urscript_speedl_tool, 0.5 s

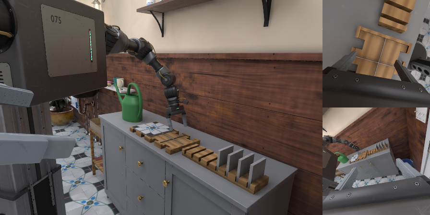R -139 70 221, 57 34 75, 71 26 -66, 110. L 108 402 1151, 21 94 -26, -75 -1 -66, 110. Base. Camera 505, 0 24 97, 100 -2 0

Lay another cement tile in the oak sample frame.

speedl(in_tool([0.000, 0.000, 0.000, 0.00, 0.00, 0.00]), a=5) # right
rq_move(0) # right
speedl(in_tool([0.234, 0.044, 0.080, 0.00, 0.54, 0.02]), a=5) # left
rq_move(0) # left
set_base([0.000, 0.000, 0.000])
